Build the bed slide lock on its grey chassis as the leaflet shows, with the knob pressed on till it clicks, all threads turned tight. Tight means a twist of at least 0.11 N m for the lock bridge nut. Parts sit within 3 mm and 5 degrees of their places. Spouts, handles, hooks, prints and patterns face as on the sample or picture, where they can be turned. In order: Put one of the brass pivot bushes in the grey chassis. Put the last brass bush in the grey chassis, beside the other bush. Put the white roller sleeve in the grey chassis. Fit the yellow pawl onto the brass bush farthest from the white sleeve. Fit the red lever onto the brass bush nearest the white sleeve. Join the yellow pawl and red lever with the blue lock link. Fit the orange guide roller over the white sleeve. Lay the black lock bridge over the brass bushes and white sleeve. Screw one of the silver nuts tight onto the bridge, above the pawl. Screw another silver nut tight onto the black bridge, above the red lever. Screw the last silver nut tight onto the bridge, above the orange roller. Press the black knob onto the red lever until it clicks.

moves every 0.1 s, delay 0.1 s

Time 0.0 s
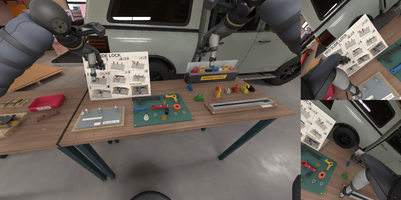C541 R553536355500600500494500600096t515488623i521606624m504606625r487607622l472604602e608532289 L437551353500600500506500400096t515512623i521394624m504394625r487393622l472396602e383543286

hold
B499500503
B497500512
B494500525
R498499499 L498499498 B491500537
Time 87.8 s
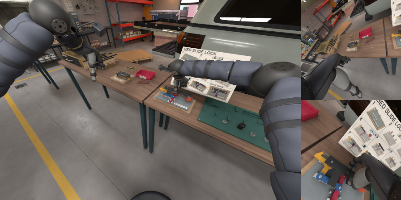C541 R541599385501600496555502583024t516527624i524566625m507566625r490543556l478542551e582535308 L437551353500600500506500400096t515512623i521394624m504394625r487393622l472396602e383543286

hold
hold
R499502499
R500504499501500501500
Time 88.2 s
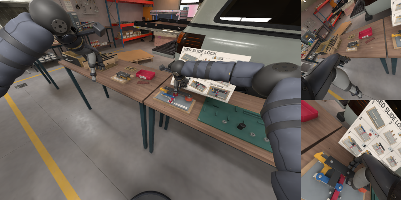C541 R541600385500600497555502583024t516527624i524566625m507566625r490543556l478542551e583536308 L437551353500600500506500400096t515512623i521394624m504394625r487393622l472396602e383543286

R500505500
R500504500t502520494i498489497m499489496
hold
hold
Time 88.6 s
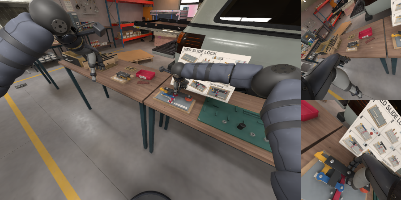C541 R541602385499600498555502583024t516526624i524566625m506566625r490543556l478542551e583537308 L437551353500600500506500400096t515512623i521394624m504394625r487393622l472396602e383543286

hold
hold
hold
R500498499
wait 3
Rt500510498i499494499m500495499
R500497499t499500500i500499500m500499500
R500490499t500499500i500502500m500501500e499493499
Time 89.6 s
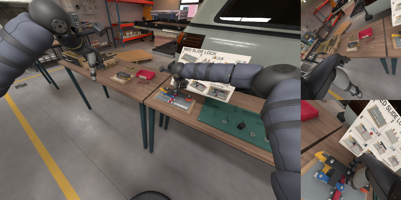C541 R541601385499600498555502584025t516526624i523566625m506566625r490543556l478542551e583536308 L437551353500600500506500400096t515512623i521394624m504394625r487393622l472396602e383543286

R501482499t500498500i500503500m500503500e499489498
R504476495t501496500i500504500m500504500
R508475492t500492500i500509500m500509500r500498503l500500502
R512480488m500508500r500498506l501498505
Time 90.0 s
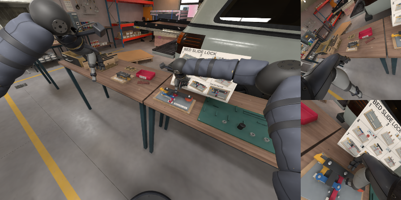C541 R542593384499600498555502583032t516523624i523570626m506570625r490543556l478542551e586532305 L437551353500600500506500400096t515512623i521394624m504394625r487393622l472396602e383543286

R514488487t499495500r500499505l501497506
R509495491r500500503l500499503
Rr500500502l500500502
Rr500500502l500500502
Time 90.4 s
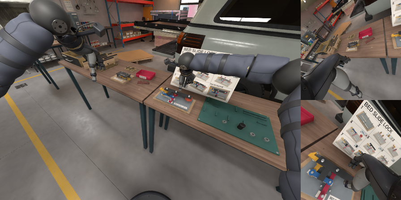C541 R546589380499600498555502584044t516517624i523577625m506577625r490541561l478540556e590530303 L437551353500600500506500400096t515512623i521394624m504394625r487393622l472396602e382543286

hold
Rr500500502
Rr500500502l501500501
R501500500r500500502
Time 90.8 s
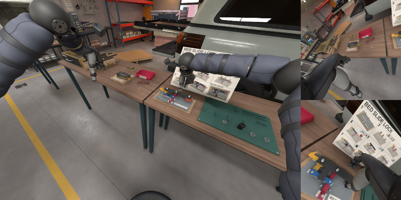C541 R546589380499600498555502584045t515517624i523577625m506577625r490541564l478540558e590530302 L437551353500600500506500400096t515512623i521394624m504394625r487393622l472396602e383543286

Rr500500502l501500501
Rl500499501
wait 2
Rt500499500i500502500m500499500
Rt500493501i499509501m499490495
Rt499483501i495519501m499475479
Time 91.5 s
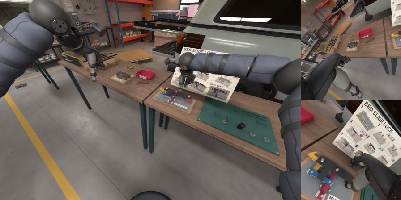C541 R547589380499600498555502584045t515516624i523578625m506576625r490541566l478539560e590530302 L437551353500600500506500400096t515512623i521394624m504394625r487393622l472396602e383543286

Rt500476500i495521500m500469460
Rt500477498i494520497m500479461
Ri495512497m501491473
Ri497506498m501498486
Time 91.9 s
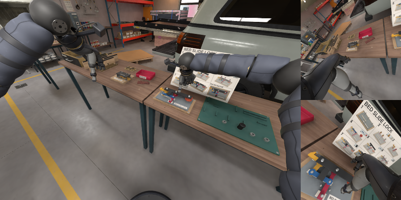C541 R547589380499600498555502583067t515491624i518602625m506545584r490541566l478539560e590530302 L437551353500600500506500400096t515512623i521394624m504394625r487393622l472396602e383543286

Rm501499493
Rm500500496
R504501496500499500500t500513502i500492502
R510502490500498500500t500516501i500489502
